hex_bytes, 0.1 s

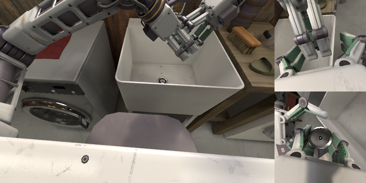R 148 215 345, -67 71 -20, 68 70 21, 64. L 139 220 340, 69 70 20, 28 0 -96, 112. Camera 697, 0 83 56, 100 0 0

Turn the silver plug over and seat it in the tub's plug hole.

8008008008008008008628057E88068008008005B7
